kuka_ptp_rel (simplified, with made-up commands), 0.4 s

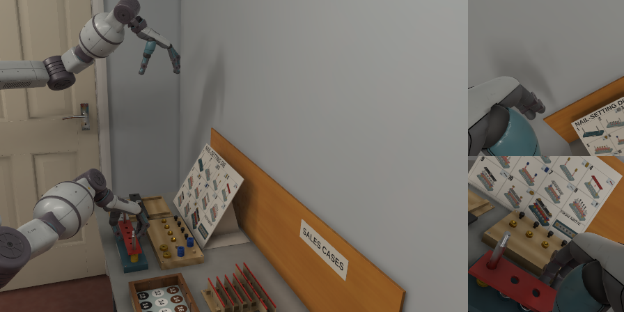R joints 37 49 -52 120 14 -75 65, 580 -189 68, 4 0 -100, 100 -9 4, 38, tips 21 30 153, 34 88 155, 9 88 154. L joints 93 29 -47 90 50 -103 41, 800 131 588, 0 0 -100, -100 0 0, 119, tips 22 14 152, 30 -130 154, 6 -130 154. Torso joints 546. Base. Camera 236 -1608 888, 44 83 -34, 89 -45 5

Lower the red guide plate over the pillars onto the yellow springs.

R: PTP_REL {A1 -0.02, A2 -0.04, A3 0.02, A4 -0.07, A5 -0.02, A6 0.05, A7 -0.03}
R: GRIP(36.3)
R: SET_thumb({thumb_x -2.0, thumb_y -22.3, thumb_z 5.7})
R: SET_index({index_x 1.2, index_y 11.8, index_z 2.8})
R: SET_middle({middle_x 0.5, middle_y 10.5, middle_z 3.1})
